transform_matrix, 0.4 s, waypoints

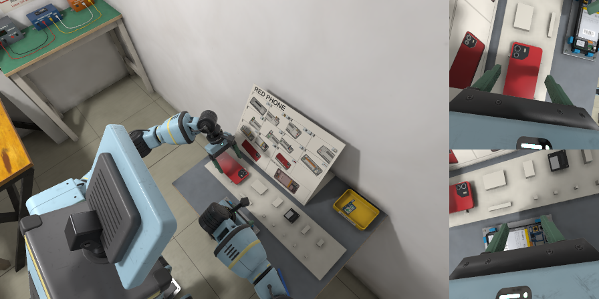R 517 -103 62, 51 -1 -86, 0 -100 1, 66. L 632 103 56, -1 -50 -87, -100 1 0, 92. Base. Camera 320 -391 1025, 29 48 -83, 75 -65 -11
right matrix: 0.860 -0.001 0.510 0.517 0.005 -1.000 -0.012 -0.103 0.510 0.013 -0.860 0.062; gripper: 0.066
left matrix: -0.004 -1.000 -0.005 0.632 -0.869 0.006 -0.495 0.103 0.495 0.002 -0.869 0.056; gripper: 0.092
base: 0.000 0.000 0.000

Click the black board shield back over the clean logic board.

right matrix: 0.861 -0.002 0.508 0.639 0.005 -1.000 -0.012 -0.200 0.508 0.013 -0.861 0.056
left matrix: -0.004 -1.000 -0.006 0.632 -0.869 0.006 -0.495 0.103 0.495 0.003 -0.869 0.056
